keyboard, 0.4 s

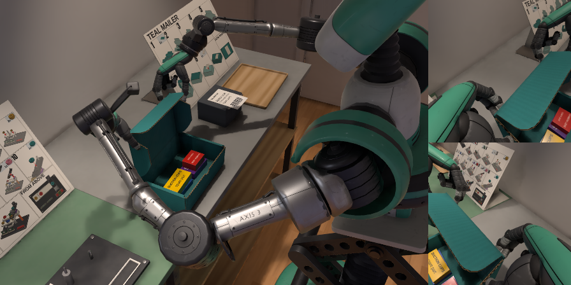R -126 696 1026, 8 89 -44, -100 7 -4, 38, tips 15 20 124, 24 73 125, 6 73 125, -10 40 66, -22 39 60. L -219 696 843, 42 89 20, 54 -7 -84, 39, tips 14 -20 125, 24 -73 125, 6 -73 126, -9 -40 65, -22 -39 59. Base. Camera 1635, -1 64 77, 100 1 0

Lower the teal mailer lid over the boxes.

R> d29 f9 s17 i6 j12 x1 L> d31 f9 s14 i6 j11 x1
